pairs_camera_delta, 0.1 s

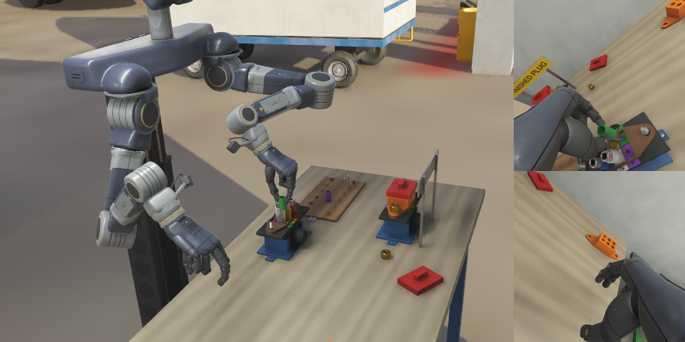R -110 221 1166, 7 91 40, 88 13 -45, 69, tips 15 5 125, 24 88 126, 6 89 126, -10 40 66, -21 39 60. L 69 71 1461, 8 91 40, -88 -13 46, 5, tips 16 -33 125, 16 -60 125, 6 -45 63, -11 -43 56, -22 -42 51. Base. Camera 1668, -7 -91 -40

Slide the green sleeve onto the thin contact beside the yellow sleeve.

R: position x=+0 y=+0 z=+0 rotation rx=-0.1 ry=+0.0 rz=+0.0 grip=+1 thumb thumb_x=+0 thumb_y=+0 thumb_z=+0 index index_x=+0 index_y=+0 index_z=+0 middle middle_x=+0 middle_y=+0 middle_z=+0 ring ring_x=+0 ring_y=+0 ring_z=+0 little little_x=+0 little_y=+0 little_z=+0 | L: position x=+1 y=+18 z=+8 rotation rx=+0.0 ry=-0.1 rz=+0.0 grip=-5 thumb thumb_x=+1 thumb_y=-13 thumb_z=-4 index index_x=+2 index_y=+11 index_z=-4 middle middle_x=+0 middle_y=+0 middle_z=+0 ring ring_x=+0 ring_y=+0 ring_z=+0 little little_x=+0 little_y=+0 little_z=+0
